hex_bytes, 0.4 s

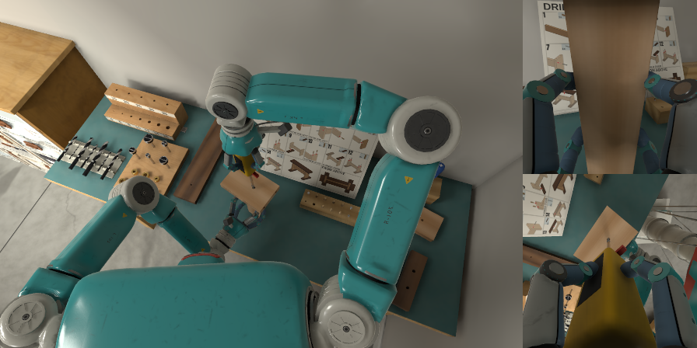R -73 591 328, 1 100 -1, -69 0 -72, 34, tips 0 -25 121, 24 0 122, 0 23 122, -24 0 121. L -85 903 338, 58 0 81, 57 -71 -41, 79, tips 0 48 123, 45 0 122, 0 -45 122, -48 0 123. Base. Camera 1025, -6 90 44, 100 7 0

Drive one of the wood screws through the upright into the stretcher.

8027F6839800800800D848008008008008008008008008008008008008008008008008008007DF800800800800800800800800800800800800800800800
